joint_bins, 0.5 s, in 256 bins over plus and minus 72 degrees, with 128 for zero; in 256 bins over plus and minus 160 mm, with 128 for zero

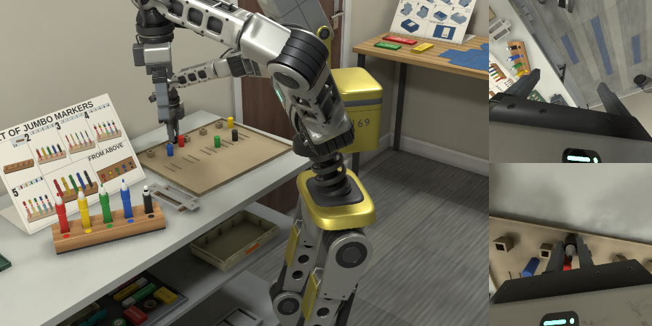R joints 49 70 -63 50 -92 72 7, 391 -619 30, 0 0 -100, -50 -87 0, 24. L joints -23 142 51 81 136 -108 33, 390 259 517, 0 0 -100, 0 100 0, 110. Torso joints 467. Base. Camera 361 1324 935, -10 -88 -47, -99 14 -4

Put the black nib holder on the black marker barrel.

133 138 130 146 126 137 128 0 128 128 128 128 128 128 128 255 128 128 128 128
